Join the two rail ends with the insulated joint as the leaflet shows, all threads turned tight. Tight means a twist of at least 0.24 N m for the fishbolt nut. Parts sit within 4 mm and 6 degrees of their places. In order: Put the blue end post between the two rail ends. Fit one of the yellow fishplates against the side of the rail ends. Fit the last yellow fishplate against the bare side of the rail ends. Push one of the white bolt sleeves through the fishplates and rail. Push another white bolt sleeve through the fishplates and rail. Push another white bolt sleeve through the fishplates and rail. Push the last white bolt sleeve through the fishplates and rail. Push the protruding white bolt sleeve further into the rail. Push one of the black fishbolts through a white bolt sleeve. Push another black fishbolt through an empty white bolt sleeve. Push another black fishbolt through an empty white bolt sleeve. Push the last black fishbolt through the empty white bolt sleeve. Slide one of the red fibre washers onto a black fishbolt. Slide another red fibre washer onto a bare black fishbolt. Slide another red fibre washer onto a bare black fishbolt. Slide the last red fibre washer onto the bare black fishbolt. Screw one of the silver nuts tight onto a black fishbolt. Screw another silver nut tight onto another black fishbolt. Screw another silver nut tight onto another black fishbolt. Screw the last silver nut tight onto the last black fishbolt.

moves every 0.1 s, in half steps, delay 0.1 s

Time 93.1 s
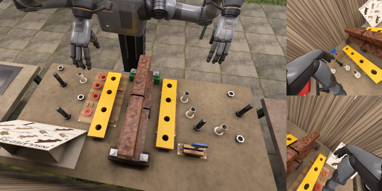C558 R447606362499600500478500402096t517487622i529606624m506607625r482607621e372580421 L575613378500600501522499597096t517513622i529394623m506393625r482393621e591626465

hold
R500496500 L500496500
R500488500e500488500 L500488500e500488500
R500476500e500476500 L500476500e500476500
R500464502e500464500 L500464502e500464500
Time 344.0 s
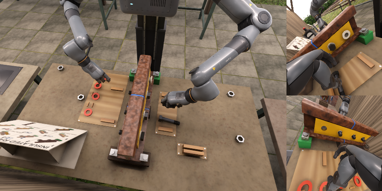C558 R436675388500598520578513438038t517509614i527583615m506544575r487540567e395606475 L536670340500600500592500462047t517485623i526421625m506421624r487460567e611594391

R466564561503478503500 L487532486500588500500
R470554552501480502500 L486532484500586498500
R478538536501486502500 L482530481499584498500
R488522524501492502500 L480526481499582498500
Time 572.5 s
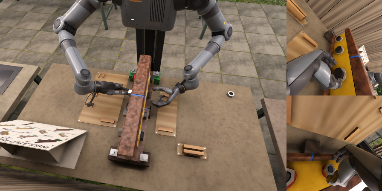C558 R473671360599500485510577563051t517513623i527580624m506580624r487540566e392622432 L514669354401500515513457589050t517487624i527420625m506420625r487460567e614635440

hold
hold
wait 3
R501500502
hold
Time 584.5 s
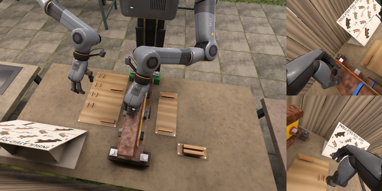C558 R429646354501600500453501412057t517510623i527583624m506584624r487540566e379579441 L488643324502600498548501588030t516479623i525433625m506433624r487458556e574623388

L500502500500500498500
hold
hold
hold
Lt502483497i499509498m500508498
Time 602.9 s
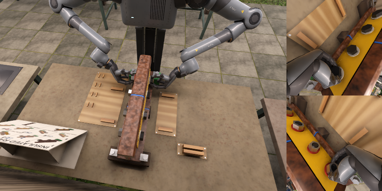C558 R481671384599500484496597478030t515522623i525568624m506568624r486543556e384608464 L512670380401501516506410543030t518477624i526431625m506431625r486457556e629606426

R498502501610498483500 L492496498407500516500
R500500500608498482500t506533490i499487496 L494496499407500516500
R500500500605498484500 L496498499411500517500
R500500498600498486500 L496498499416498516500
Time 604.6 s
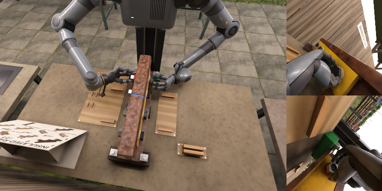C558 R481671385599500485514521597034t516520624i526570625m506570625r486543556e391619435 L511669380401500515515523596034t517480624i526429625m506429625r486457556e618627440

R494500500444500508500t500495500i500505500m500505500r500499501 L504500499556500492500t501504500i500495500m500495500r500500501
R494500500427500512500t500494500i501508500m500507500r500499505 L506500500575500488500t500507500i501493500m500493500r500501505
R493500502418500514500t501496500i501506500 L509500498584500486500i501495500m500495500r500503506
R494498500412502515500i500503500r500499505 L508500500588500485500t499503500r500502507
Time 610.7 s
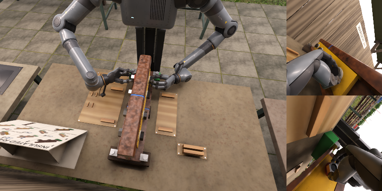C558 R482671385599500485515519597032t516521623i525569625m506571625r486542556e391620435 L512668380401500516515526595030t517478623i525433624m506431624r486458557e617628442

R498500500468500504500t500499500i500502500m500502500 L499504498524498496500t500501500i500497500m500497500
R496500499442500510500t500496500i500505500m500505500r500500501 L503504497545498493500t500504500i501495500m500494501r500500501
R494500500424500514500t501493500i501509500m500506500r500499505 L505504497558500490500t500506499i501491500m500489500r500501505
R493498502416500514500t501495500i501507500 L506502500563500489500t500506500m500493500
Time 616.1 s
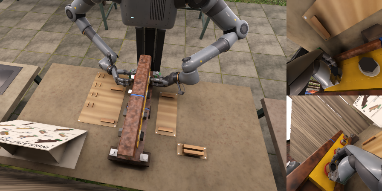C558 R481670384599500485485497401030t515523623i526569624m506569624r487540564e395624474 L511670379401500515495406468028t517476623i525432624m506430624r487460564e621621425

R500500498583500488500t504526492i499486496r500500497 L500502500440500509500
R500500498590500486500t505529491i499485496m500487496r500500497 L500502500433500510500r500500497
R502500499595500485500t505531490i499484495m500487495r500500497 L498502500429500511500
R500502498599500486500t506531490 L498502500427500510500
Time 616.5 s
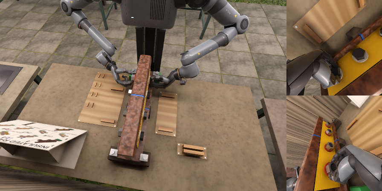C558 R481670384599500484487555417029t515523623i525568624m506569624r487540561e391616476 L512670379401500516502401510027t517476623i525434624m506432624r487460561e624619434

R500502498603498485500r500501497e460458422 L498502500427500512500t502469489i499511497m500515494r500499497
R501504496605500485500 L498502500425500512500
R499506496605500485500 L496504499425500512500
R499504496600498486500r500501499 L494504500427500512500
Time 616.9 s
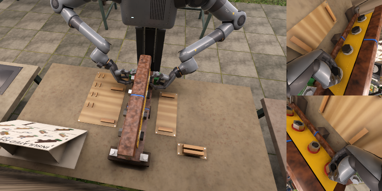C558 R481671385599500484498599487029t515523623i525568624m506568624r487541557e383608460 L511669379401500516510425565027t518476623i525433624m506432624r487459557e624618445

R501504496597498485500 L497504497429498511500r500498499e518468420
R500504494595500485500 L497504495431498511500e509480418
R500506494597500485500 L497506495430500509500
R499506496595498485500 L497504497432500509500t499469490
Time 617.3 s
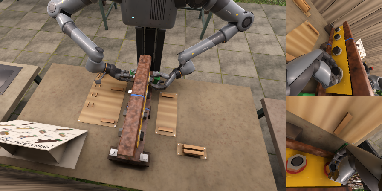C558 R482671385599500484509583555029t515523623i525568624m506568624r487542557e386614447 L512669379401500515515468594027t519476623i525434624m506432624r486457556e626614431

R499506496588500485500 L496504499435500510500
R499506496582500488500t508532489r500501500 L497504497440500509500
R499506496575500488500 L497504497444500508500
R499506496550500492500 L497504497464500505500t497469489
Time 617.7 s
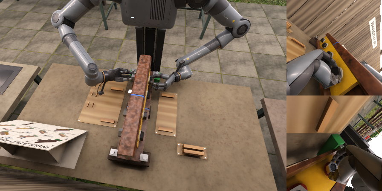C558 R482670385599500485514540591029t515523623i525568624m506568624r487542557e390619439 L512669380401500516516509598027t520477623i525434624m506433624r486457556e623619429

R499508496521500497500 L497504497485498502500
hold
L495506495
hold
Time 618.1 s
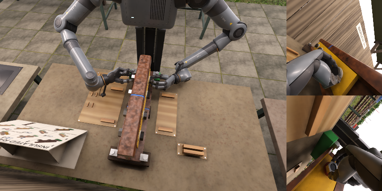C558 R482670385599500485515517597029t516523623i525568624m506568624r486543557e392622436 L512669380401500515515526595027t518476623i525434624m506432624r486457556e621622428

Rt506527492i499486496m500489496 Lt498474492i500509498m500513496
R499508496498500501500t502512498i499494499m500495499 L495506495502500499500t499489497i500504499m500506498
R499508498495500503500t500499500i500501500m500501500 Lt500501500i500499500m500499500
R499508496493500502500t500499500i500501500m500501500 L495506495504500499500t500501500i500499500
R499508496491502502500t500499500i500502500m500502500 L497506495507500498500t500501500i500498500m500498500
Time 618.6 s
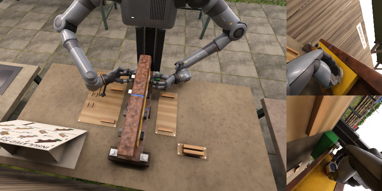C558 R482670385599500486514519597031t515522623i526569625m506569624r486543557e392621436 L512669380401499515515525596029t518478623i525433624m506432624r486457556e621622428

R497506497470502505500t500499500i500502500m500502500 L499504496522500495500t499501500i500498500m500497500
R495506497442500510500t501496500i500504500m500504500 L501504496541500492500t499503500i500496500m500494501
R495504497422500513500t501493500i501507500m500508500r500499504 L505502497554498491500t499506499i501491500m500490500r500501504
R494502499412502515500t501495500r500497506 L507500498560498491500t499505499m500493500r500501505
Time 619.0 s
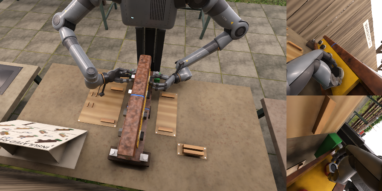C558 R481671385599500486513541590036t515519623i526572625m506572624r486543557e390619439 L512669379401500516516509598037t518482624i526430624m506428624r486457556e623620429

R494500500405502515500m500504500r500497507 L507500498565500490500t499503500i500495500r500503507
R496500501401500516500t501500500r500499506 L504502499569500489500t499500500r500502507
R498500500401500516500r500500504 L500502502571500489500t500498501r500501505
R498500500399502516500 L499500504571502489500r500500503
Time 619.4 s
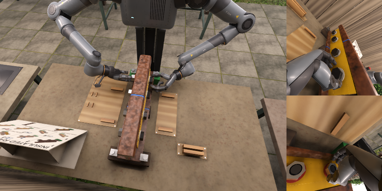C558 R480671385599500485506590544047t516515623i526578625m506579624r487540564e384611451 L513670378401500515514462591048t517487623i526422624m506422624r487460563e627612431

R498500500395502516500t500501500 L501500502573500488500
R500498500391502516500r500500501 L506502500576500486500
R502496500391500516500 L504504499576500486500
R500498498393502516500 L502506499576500486500m500499501
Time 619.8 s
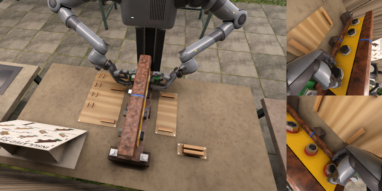C558 R480671384599500485495595468046t517515624i526578625m506578624r487540566e384608465 L513669379401499515510419558045t517484624i526422624m506423624r487460566e624617444

R500502498395502516500 L500508500576500486500m500496502
R501504502397502515500 L498506501573502488500
R501504502400502514500 L497504503571502489500m500493502
R500504500406502513500 L495502503567502490500m500493501
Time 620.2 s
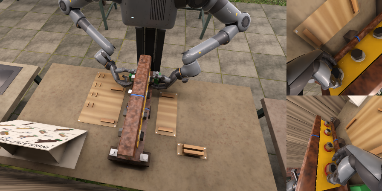C558 R481670384599501485486543411046t517515624i526578625m506578624r487540567e390616476 L514670378401500514501400507044t517484624i526422624m506426624r487460566e625617433

R502504500413502511500 L495502503562500491500m500493501
R504504501421500511500 L495502503556500492500m500494500
R504504501447500507500 L496502501538502495500
R502502500479500503500 Lm500498500
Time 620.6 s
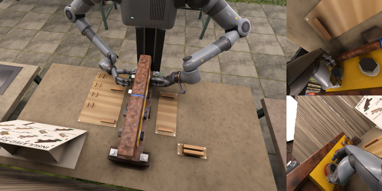C558 R482670385599500485485473405046t517515624i526578625m506578624r487540567e397627471 L513670379401500515494409458048t517484624i526422624m506419625r487460566e621620422

Lm500503500
R498502500500500500500 Li500499501
R498502500
Rt500501500i500499500m500499500 Lt500499500i500500501m500502500
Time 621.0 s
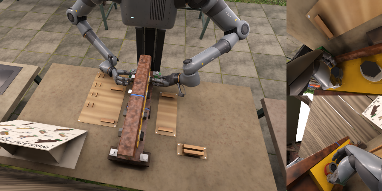C558 R482670385599500485485469406046t517515624i526578625m506578624r487540567e397628471 L513670379401500516493411456047t517484624i526422625m506421625r487460566e621620422

R500500500502500499500t500505500i500495500m500495500 L498500500t500495500i499505500m500506499
R500500500504500499500 L498500500498500500500i499506500
R500500500506500500500t500505500i500495500m500495500 L496500501496500501500t500495500i499507500m500506500
R500500500506500500500t500504500i500495500m500495500 L496500501496500501500t500496500i499507500m500505500
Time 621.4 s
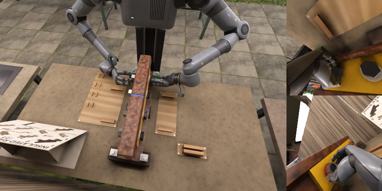C558 R482670385599500485485470406039t517519624i526574625m506575624r487540567e397627471 L512670379401500516493410456039t517481624i526426625m506425625r487460566e621620421

R502500500506500500500t500499500i500495500m500495500 L496500501496500501500t500496500i499507500m500505500
R502500499506500500500i500495500m500498500 L496500501496500501500t500496500i500502500m500506500
R500500500506500500500i500495500m500501500 L498500501496500501500t500492498i499507498m500504498
R500500502506500500500t501510498i500497499m500497499r500500499 L498498501496500501500t501479494i499512496m500509496r500500498
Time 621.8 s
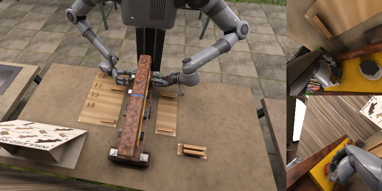C558 R482670384599500485485475404035t517519624i526569625m506571625r487540567e396627471 L512670379401500515494409459032t517479624i526430626m506430625r487460566e621620422

R500502502507500498500t502523495i499491497m500490497r500500497 L498498501496500501500t503470490i499516495m500513495r500500497
R500502500507500498500t502524495i499490497m500489497 L498498501496500501500t502478494i499512497m500510497
R500500500526500496500t502519496m500491497r500500497 L500498500481500503500r500500497
R500500500553500493500t502521495i499488497m500491497r500500497 L498500500462500505500t502477493i499513496m500512496r500500497
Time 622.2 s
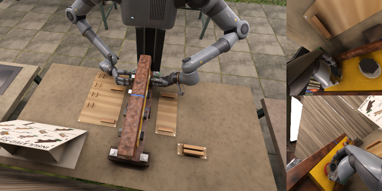C558 R482670385599500485485480403030t517522623i525569624m506569624r487540564e396626472 L511670379401500516494408462028t517476623i525432625m506430624r487460564e621620423

R500500500573500488500r500500497 L498500501449500508500t502474492i499513496m500514495
R500500500584500486500t503523494i499487496m500490496r500500497 L498500501442500510500t502471490i499514496m500515495r500500497
R500500498590500486500t504526493i499486496m500489496r500500497 L498500501435500510500m500515494
R500502498596500487500t504529491i499485495m500487495 L498502501431500511500t501470489r500499497
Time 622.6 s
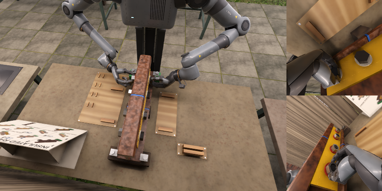C558 R482670385599499485486529405030t516522623i525568624m506569624r487540561e392619475 L511670379401500516499400496026t518476623i525435624m506431624r487460561e623618429

R500502498600500486500t504530490i499484495r500501497e485480486 L498502500429500511500
R500502498603500485500 L496504499427500512500
R501504496605500485500t505530490 L496504501425500512500r500499499
R501504496607500484500r500501499 L498504501425500512500
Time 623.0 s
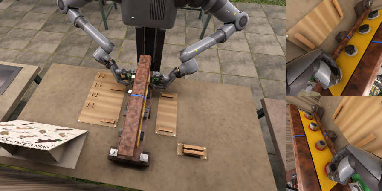C558 R482670385599500484492586450029t515522623i525568624m506568624r487541558e388613472 L511669379401500516507411546026t518476623i525436624m506432624r487459558e624618441

R499504496609500484500 L496504501425500512500
R499504496607500484500 L494506499425500512500e514476436
R500504494605498484500 L495508497425500510500
R500504494601498484500 L497508497427500510500t498469490i499510497m500512496r500499499
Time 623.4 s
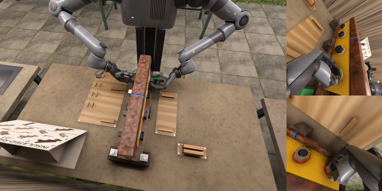C558 R482671385599500484504597526029t515522623i525567624m506568624r487542557e384612455 L511669379401500515513449585026t520477623i525436624m506433624r487458557e626615438

R499504496597498485500 L497508497432500509500t499469490i499512496m500511496
R499504496592500486500 L496508499435500510500
R499504496586500487500 L496508499438500509500
R499504496578500487500 L494508499445500507500
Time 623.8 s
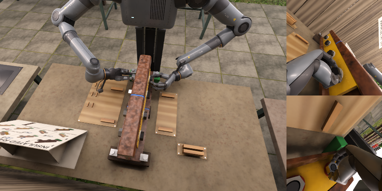C558 R482671385599500485512555583029t515522623i525567624m506568624r487542557e389619442 L512669379401499516516498599026t522477623i525436624m506433624r486457556e624618430

R499504496554500491500t507531490r500501500 L495508497462500505500
R499504496524500496500
hold
L495508497499498498500
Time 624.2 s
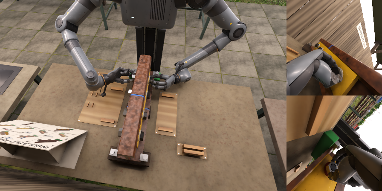C558 R482670385599500485515518597029t516522623i525567624m506568624r486543557e393623437 L512669380401499516515525596025t524476623i525436624m506433624r486457556e621623429

hold
Lt495470489
Rt505528492i499486496m500489496 Lt498474492i499512496
Rt502513497i499494498m500495498 L495508497500500498500t497487497i500505498m500505498
R499506498496500501500t500499500i500501500m500501500 L495508497503500497500t500501500i500499500m500499500
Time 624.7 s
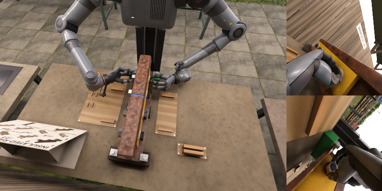C558 R482670385599500485515518597029t516522623i525568624m506568624r486543557e393623437 L512669380401499515514526596025t524476623i525436624m506433624r486457556e621623429

R499506498493500502500t500499500
R499504498493500502500t500499500i500502500m500502500 L495508497505500497500t500502500i500498500m500498500
R499504498474500506500t500499500i500502500m500502500 L497506497522500495500t499501500i500497500m500498500
R497504497444500508500t500497500i500504500m500503500 L499506498543500492500t499503500i500496501m500496500
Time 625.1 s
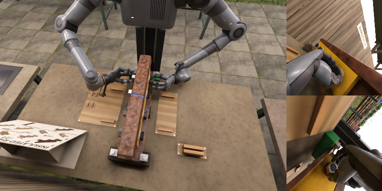C558 R482671385599500485514521597034t516519623i526569624m506570624r486543557e393623437 L511669379401499515515524596030t525479624i525434624m506432624r486457556e621622429

R494502499423500511500t501494500i501507500m500508500r500498504 L503504497556500490500t496507500i501489501m500490501r500502504
R492500500412500515500t501496500m500507500r500499505 L507500498565500490500t493507500i501488501r500503506
R494500500405502515500i500505500m500504500r500499505 L506500500569498489500t492505500i501491500m500494501r500502507
R496498501401500516500r500499506 L504500499573498488500t495500500i500498500r500501506
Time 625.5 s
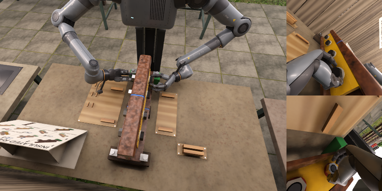C558 R481671385599500485511567574045t516515623i526576624m506577624r487542560e388617445 L512670379401499516515485598045t521485624i526424625m506424624r487459559e625616430

R498500501397500517500t500501500 L501500502578500487500t499498500r500500505
R500498498395500516500r500499504 L501500502580502487500e489524576
R500498500391502516500 L504502501582500486500
R500498500389502515500 L502504499580500485500t500499500
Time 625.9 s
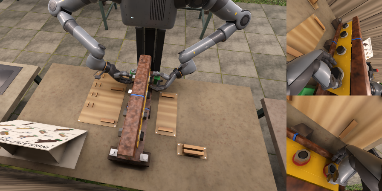C558 R481671384599501486500600507046t517515623i526578624m506578624r487540566e384610459 L512669379401499515512433574047t517485624i526422625m506422625r487460566e626616441

R500498500391502516500 L502506500582500486500
R500498498391502516500 L502506500582502486500
R500502500393502516500 L500508502582502486500m500494501
R500504500395502515500 L500506502580500487500m500493501
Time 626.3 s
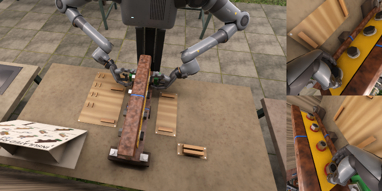C558 R481670384599500486490572432046t517516623i526578624m506578624r487540566e388613474 L513669378401499515504403523044t517485624i526422625m506427624r487460567e625617436

R500504500401502514500 L499504504575500488500m500492501
R502504500406502513500 L497504503571502489500m500492501
R504504501412502513500 L495504503567502490500m500494500
R504504501421502511500 L494502500560500493500
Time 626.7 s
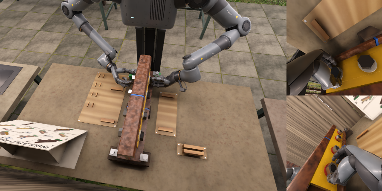C558 R481670384599501485485506401046t517516623i526578624m506578624r487540566e393621474 L513670379401500514495405468046t517484624i526422625m506422625r487460567e623619424

R502504500447500507500 L494500500541500494500m500500499
R500504500477500502500 Lm500503500
R500502500
Lm500503500
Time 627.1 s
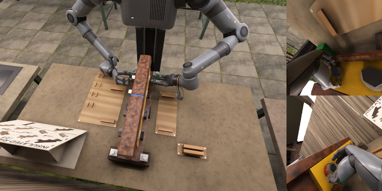C558 R482670385599500484485465407046t517516623i526578624m506578624r487540566e397628470 L512670379401500515491420441047t517484624i526422625m506419624r487460567e619621418

hold
hold
R500500500504500499500t500504500i500497500m500497500 Lt500496500i500504500m500504500
R500500500506500500500t500505500i500496500m500496500 L500502500498500501500t500495500i499505500m500505500
